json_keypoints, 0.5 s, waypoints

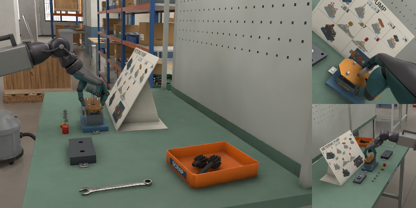R 650 344 91, 1 0 -100, 96 27 1, 52, tips 15 14 122, 24 81 123, 6 81 123, -8 29 64, -17 31 57. Base. Camera 848 -760 388, 3 96 -26, 100 -2 3
{"arm": {"points": [649.2, 344.0, 211.4, 615.8, 334.5, 91.0, 685.0, 354.3, 91.7], "thumb": [15.2, 13.8, 122.3], "index": [23.6, 80.7, 123.0], "middle": [5.9, 80.8, 123.1], "ring": [-8.1, 28.7, 64.1], "little": [-17.1, 31.2, 56.7]}, "base": [0.0, 0.0, 0.000]}

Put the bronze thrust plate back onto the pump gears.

{"arm": {"points": [649.2, 344.2, 200.1, 622.9, 336.7, 79.8, 677.9, 352.4, 80.4], "thumb": [15.8, 44.0, 113.9], "index": [22.8, 62.7, 121.0], "middle": [5.4, 64.0, 118.8], "ring": [-8.2, 28.6, 62.9], "little": [-16.1, 30.8, 58.3]}}
